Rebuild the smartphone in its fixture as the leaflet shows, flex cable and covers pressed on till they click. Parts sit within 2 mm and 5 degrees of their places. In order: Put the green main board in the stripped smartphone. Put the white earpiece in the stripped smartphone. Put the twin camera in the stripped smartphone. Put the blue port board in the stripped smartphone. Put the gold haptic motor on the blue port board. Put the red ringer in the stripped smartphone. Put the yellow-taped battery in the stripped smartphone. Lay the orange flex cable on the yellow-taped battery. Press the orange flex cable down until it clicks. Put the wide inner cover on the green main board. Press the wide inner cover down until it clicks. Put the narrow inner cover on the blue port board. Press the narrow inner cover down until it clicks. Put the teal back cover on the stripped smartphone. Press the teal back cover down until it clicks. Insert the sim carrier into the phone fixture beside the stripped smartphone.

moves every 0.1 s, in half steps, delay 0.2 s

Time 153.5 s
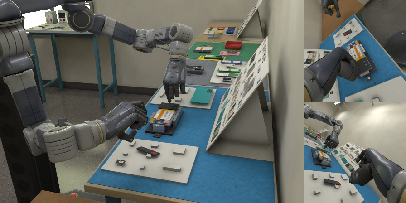C523 R487601440560564548550423540018t517524607i517570608m506544574r490540566l478539559e409619460 L511613514499599513528488595000t524454582i517449625m506457579r490460571l477462565e486578597

L498504505477474503500
L498508508471466504500
L496508509466462505500
L496508509466462505500
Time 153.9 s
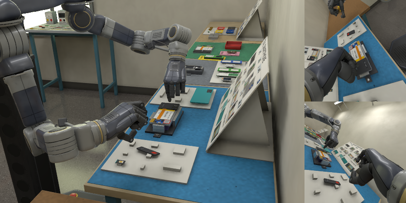C523 R487601440560564548550423540018t517524607i517570608m506544574r490540566l478539559e409619460 L511614515497600504518497598000t521456580i517453624m506457574r490460566l478461560e482582601

L497508506466462505500
L496508505471466504500
L496506505477474503500e436542503
L497508504488486502500
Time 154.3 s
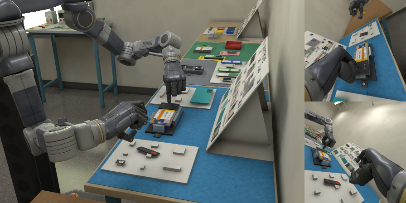C523 R487601440560564548550423540018t517524607i517570608m506544574r490540566l478539559e409619460 L510615515497597477489523597000t521456580i517453624m506457574r490460566l478461560e464597607

L498512501
L500514500500500500500
L500514500
L498514501
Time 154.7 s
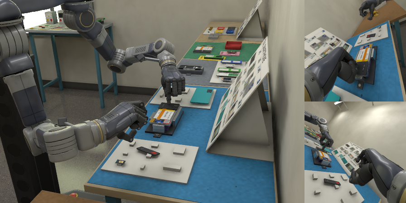C523 R487601440560564548550423540018t517524607i517570608m506544574r490540566l478539559e409619460 L510617515499594466477533592000t521456580i517453624m506457574r490460566l478461560e455604607

L498520501i500498501
L498524501
L498528501503500501500
L497530499
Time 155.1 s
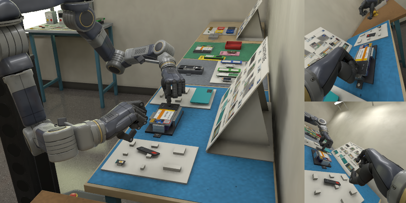C523 R487601440560564548550423540018t517524607i517570608m506544574r490540566l478539559e409619460 L510619515500594465477534591000t521456580i517453624m506457574r490460566l478461560e453604607

L499530498
hold
hold
L499512498i499500500
L499492498
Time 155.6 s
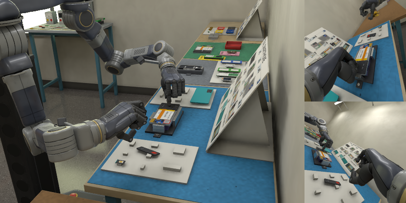C523 R487601440560564548550423540018t517524607i517570608m506544574r490540566l478539559e409619460 L510619516500593464476535590000t521456580i517452625m506457574r490460566l478461560e453605607

L498472496
L497456499
L496464500i500501500
L496480502
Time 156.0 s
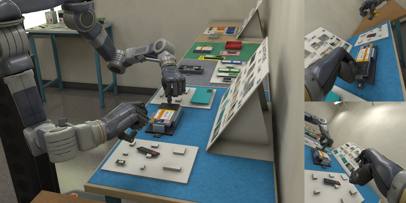C523 R488601440560564548550423540018t517524607i517570608m506544574r490540566l478539559e409619460 L511616515499594466476533591000t521456580i517452625m506457574r490460566l478461560e455604607

L498492501e507492505
hold
hold
hold
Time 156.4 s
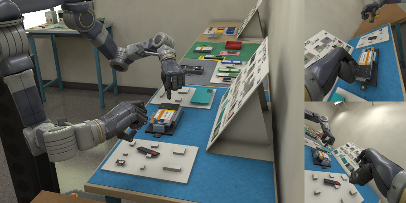C523 R487601440560564548550423540018t517524607i517570608m506544574r490540566l478539559e409619460 L510611515499594466477533592000t521456580i517452624m506457574r490460566l478461560e458601608

R500510509489496513500t500498500i500501500 L502496521494498497500
R501522518478492526500 L510490544488498495500
R501530527470488537500 L518486567480498493500
R503536530462486543500 L524484583475496491500
